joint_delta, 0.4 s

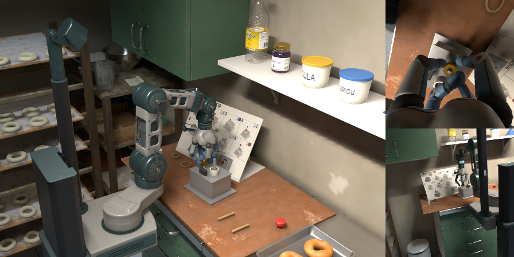R joints -26 17 -4 121 0 63 21, 497 114 138, 0 0 -100, 97 -22 0, 27, tips 0 -23 157, 32 0 157, 0 22 158, 23 0 110. Torso joints 595. Base. Camera -459 -1307 1117, 48 76 -43, 85 -53 0

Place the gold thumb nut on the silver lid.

R499500507511500482500485t500506498i500500500m500490496 B500500500
